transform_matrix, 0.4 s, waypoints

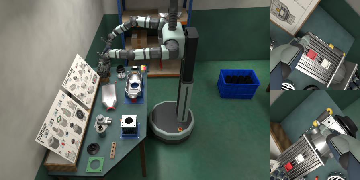R 676 -136 1004, 16 92 -35, 34 -38 -86, 28, tips 47 87 63, 23 123 78, 4 132 81, -15 125 78. L 672 -54 995, 15 -93 -33, -38 -36 85, 29, tips 47 -87 63, 23 -124 75, 3 -134 79, -15 -126 76. Base. Camera 228 1483 2060, 8 -73 -68, -100 -4 -7
right matrix: 0.927 0.338 0.162 0.676 -0.022 -0.381 0.924 -0.136 0.374 -0.860 -0.346 1.004; gripper: 0.028; thumb: 0.047 0.087 0.063; index: 0.023 0.123 0.078; middle: 0.004 0.132 0.081; ring: -0.015 0.125 0.078
left matrix: 0.912 -0.383 0.145 0.672 -0.003 -0.360 -0.933 -0.054 0.410 0.851 -0.330 0.995; gripper: 0.029; thumb: 0.047 -0.087 0.063; index: 0.023 -0.124 0.075; middle: 0.003 -0.134 0.079; ring: -0.015 -0.126 0.076
base: 0.000 0.000 0.000

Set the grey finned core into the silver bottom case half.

right matrix: 0.925 0.365 0.107 0.672 0.004 -0.290 0.957 -0.100 0.381 -0.885 -0.269 1.010; gripper: 0.013; thumb: 0.047 0.087 0.062; index: 0.025 0.107 0.093; middle: 0.004 0.112 0.100; ring: -0.014 0.109 0.094
left matrix: 0.911 -0.404 0.090 0.668 -0.005 -0.228 -0.974 -0.077 0.413 0.886 -0.210 1.003; gripper: 0.012; thumb: 0.047 -0.088 0.063; index: 0.023 -0.113 0.088; middle: 0.004 -0.107 0.103; ring: -0.015 -0.107 0.095
